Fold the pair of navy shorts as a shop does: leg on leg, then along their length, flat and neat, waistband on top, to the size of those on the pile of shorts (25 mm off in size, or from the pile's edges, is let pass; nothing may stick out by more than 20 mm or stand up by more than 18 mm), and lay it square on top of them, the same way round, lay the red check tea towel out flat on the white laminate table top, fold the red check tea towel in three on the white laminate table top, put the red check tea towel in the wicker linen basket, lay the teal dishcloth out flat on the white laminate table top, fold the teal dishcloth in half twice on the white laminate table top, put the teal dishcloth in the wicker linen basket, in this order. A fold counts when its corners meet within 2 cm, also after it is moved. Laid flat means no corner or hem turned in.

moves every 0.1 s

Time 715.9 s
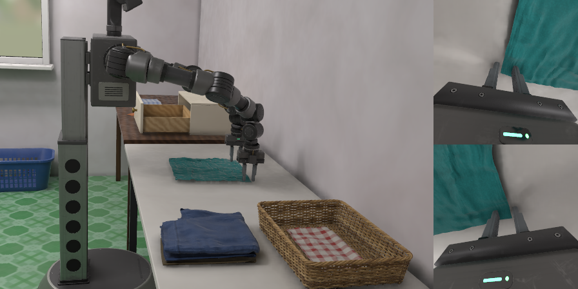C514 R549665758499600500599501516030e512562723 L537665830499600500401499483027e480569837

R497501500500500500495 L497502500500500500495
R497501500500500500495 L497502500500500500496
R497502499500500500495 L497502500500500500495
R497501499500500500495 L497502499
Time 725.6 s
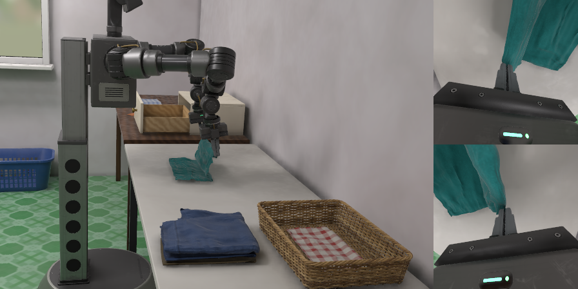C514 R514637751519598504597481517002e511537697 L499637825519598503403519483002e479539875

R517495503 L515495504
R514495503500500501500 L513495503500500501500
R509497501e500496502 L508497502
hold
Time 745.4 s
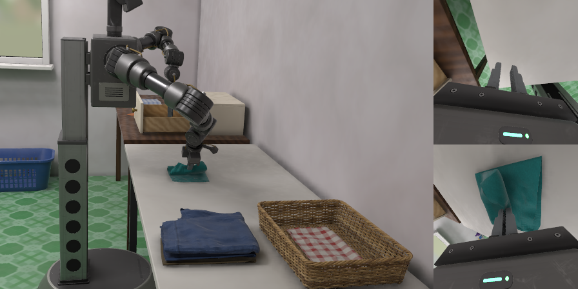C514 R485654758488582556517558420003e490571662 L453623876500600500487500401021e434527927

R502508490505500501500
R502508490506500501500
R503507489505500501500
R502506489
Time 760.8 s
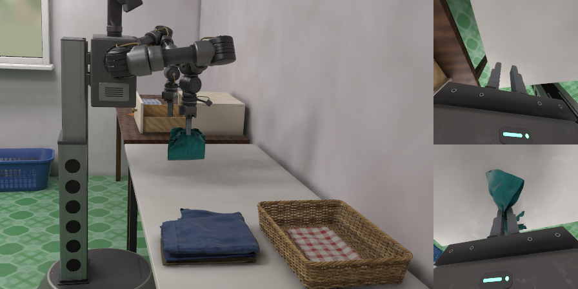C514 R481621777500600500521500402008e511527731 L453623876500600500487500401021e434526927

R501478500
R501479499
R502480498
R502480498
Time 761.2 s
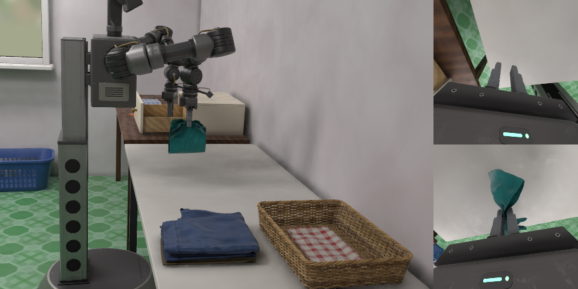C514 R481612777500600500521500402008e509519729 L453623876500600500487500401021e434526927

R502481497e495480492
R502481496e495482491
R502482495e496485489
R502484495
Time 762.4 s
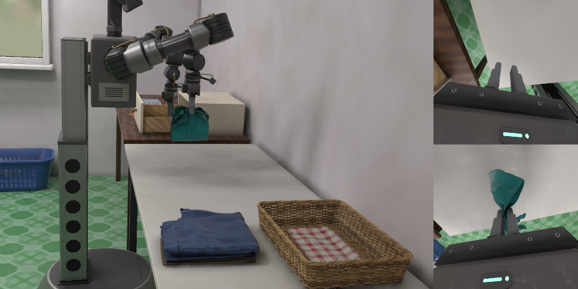C514 R483598773500600500521500402008e506508720 L453623876500600500487500401021e434527927

hold
hold
hold
R500499500
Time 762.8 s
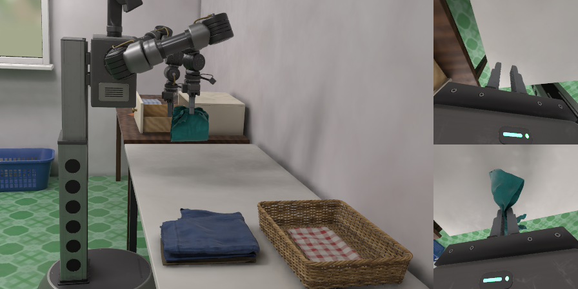C514 R483598773500600500521500402008e506508720 L453623876500600500487500401021e434527927

hold
hold
hold
hold
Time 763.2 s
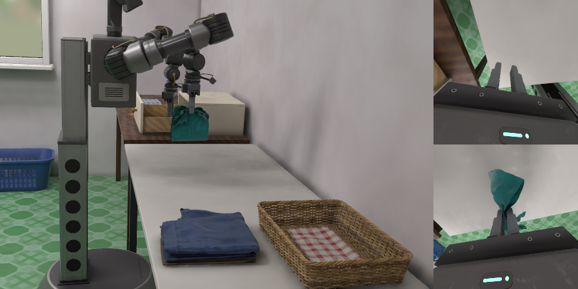C514 R483598773500600500521500402008e506507720 L453623876500600500487500401021e434527927

hold
hold
B498500500
B488500500
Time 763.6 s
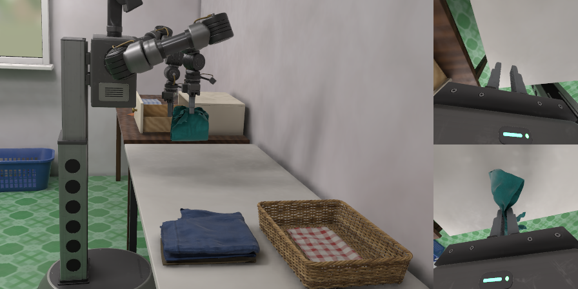C514 R483598773500600500521500402008e506507720 L453623876500600500487500401021e434526927

B475500500
B469500500
B475500500
hold
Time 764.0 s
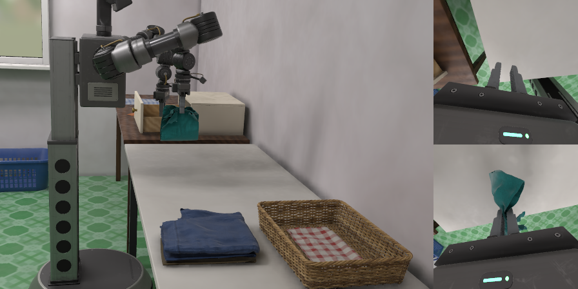C514 R471597770501600500521500402008e495507718 L441622873501600500487500401021e423527924

B499500496
R509504502 B502500489
B501500482
B500500476
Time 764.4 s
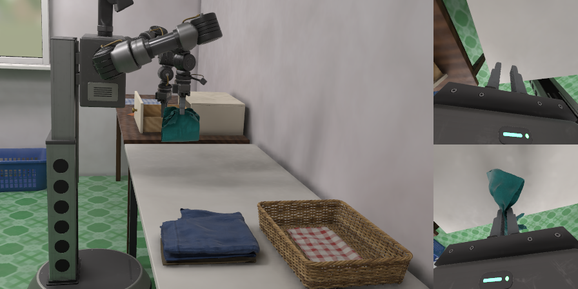C514 R473598769500600499519500402008e493508714 L445624873500600499485499401021e427527923

R494497497 L496497497 B500500469
B500500462
B500500457
B500500451
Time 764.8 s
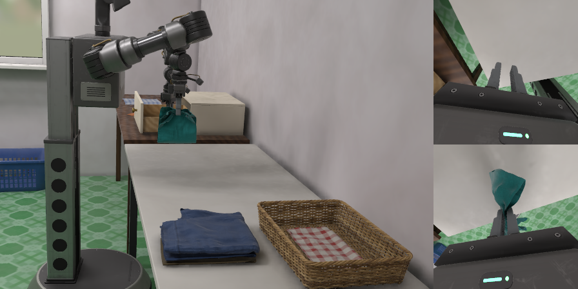C514 R470598757500600500508500400007e486507702 L455623864500600500474500403021e443526916

R500500499 B500500446
B500500440
B500500435
R500500499 B500500432
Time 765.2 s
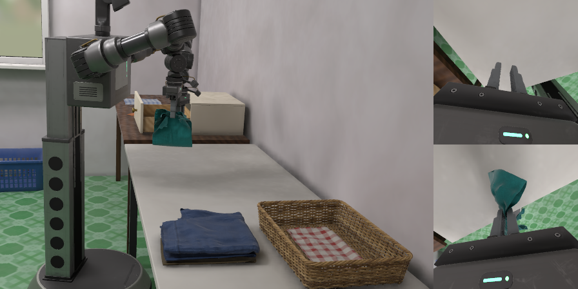C514 R466598741500600500490500400007e471507684 L469623848500600500457500410021e466526903

B500500428
B500500425
B500500420
L499499499 B500500419
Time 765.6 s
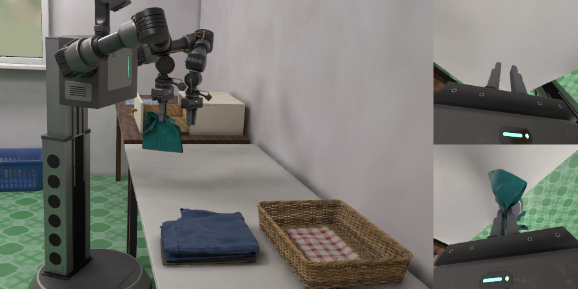C514 R458598724500600500471500404007e448507665 L482623829500600500441500420021e493526879

R499500499 B500500417
L500500499 B500500416
B500500415
B500500415
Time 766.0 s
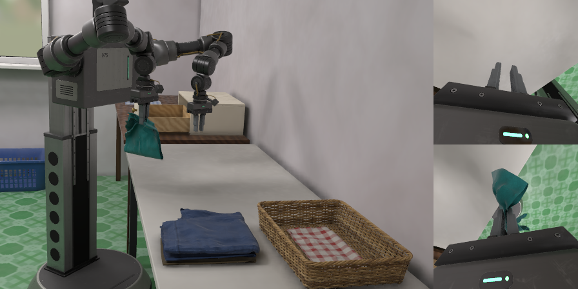C514 R442598705500600500448500414007e418507650 L491623801500600500422500437021e515526846

B500500413
B500500416
B500500417
B500500419
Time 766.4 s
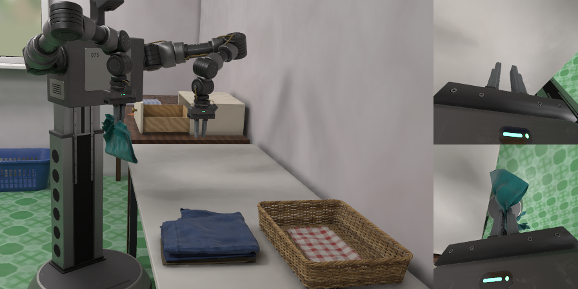C514 R419598689500600500426500433007e385507643 L494623767500600500408500462021e528526808

R500499501500501500497 B500500421
B500500423
R499500500 B500500427
B500500431
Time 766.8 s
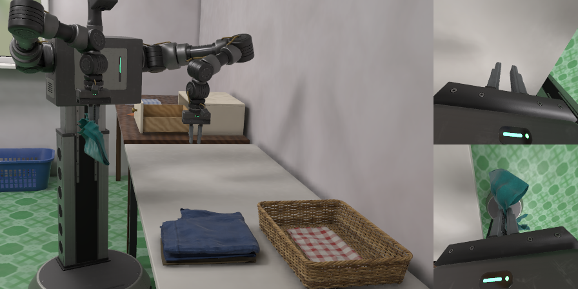C514 R398598681500600500412500452006e354507645 L489623740500600500401500484021e532526773

R500500500 B500500435
B500500440
B500500445
L500500501 B500500451
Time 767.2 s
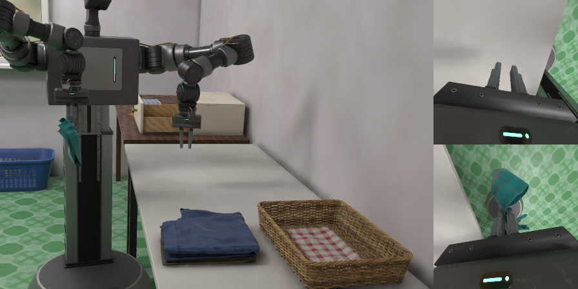C514 R383598679500600500406500467006e331508651 L481623722500600500400500500021e529526744

B500500456
B500500462
B500500468
R501500501 L501500501 B500500475
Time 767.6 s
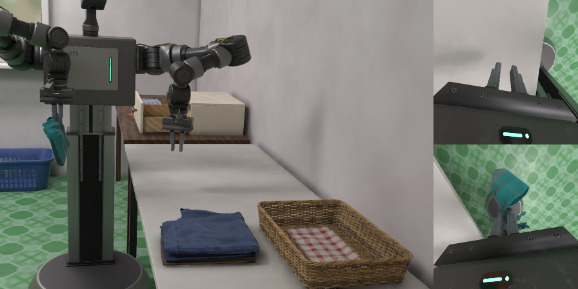C514 R370598679500600500402500479006e316508657 L474623709500600500401500513021e524527726

R501500501500499500500 B500500482
R502499500 L501500501 B500500488
R501499500
B503500499
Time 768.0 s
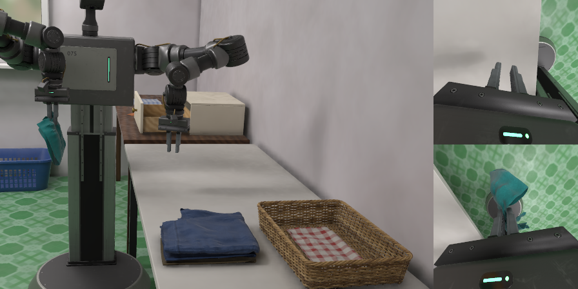C514 R366598679500600500401500483006e312508659 L470623705500600500402500518021e522527721

B509500501
B517500501
B524500501
B531500500
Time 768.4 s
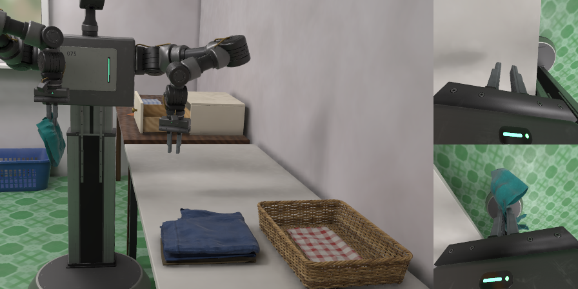C514 R367598673500600500401500483006e313508653 L472623699500600500402500517021e524527715

B537500500
B544500500
B549500500
B554500500
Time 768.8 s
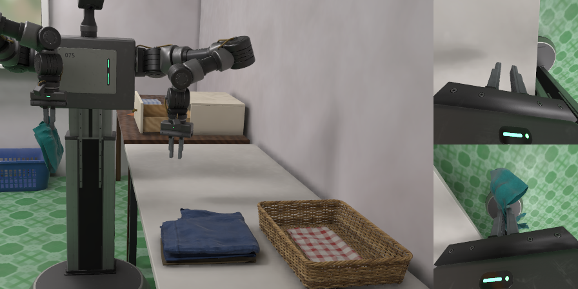C514 R370598656500600500401500483006e317508635 L475623681500600500402500518021e527527697

B559500501
B564500501
B567500500
B569500500
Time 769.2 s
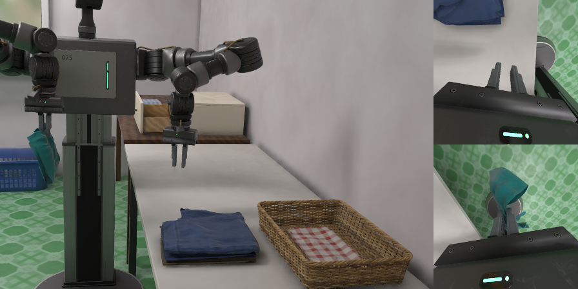C514 R375598629500600500401500483006e322508609 L480623654500600500402500517021e532527671

B571500500
B572500500
B573500500
B572500501
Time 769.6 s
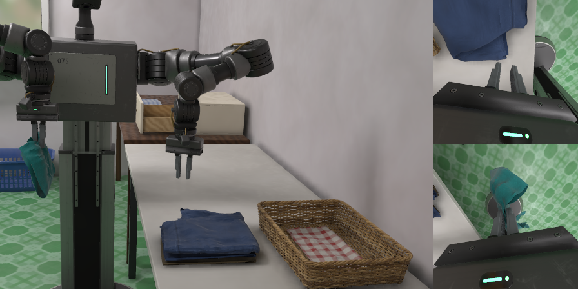C514 R381598598500600500401500483006e327508578 L486623624500600500402500517021e537527640

B573500501
B571500500
B568500500
B566500500
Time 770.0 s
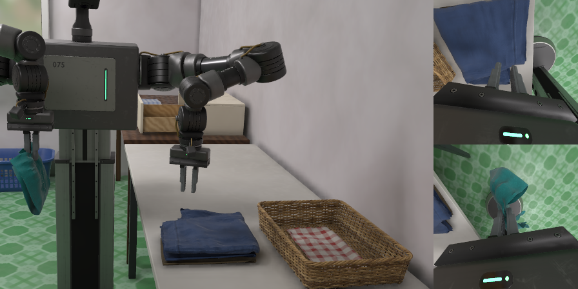C514 R387598568500600500402500483006e333508548 L491623594500600500402500517021e543527610

B561500501
B557500500
B552500500
B547500500
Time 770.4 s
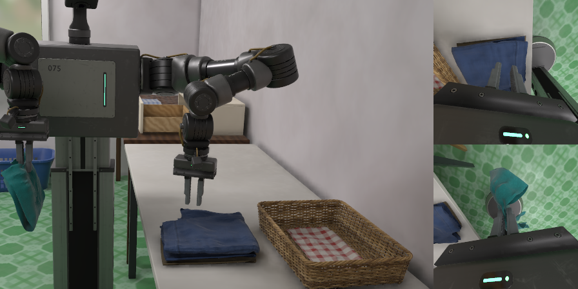C514 R391598543500600500402500483006e338508523 L496623569500600500401500517021e548527586

B541500501
B535500500
B528500500
B521500500
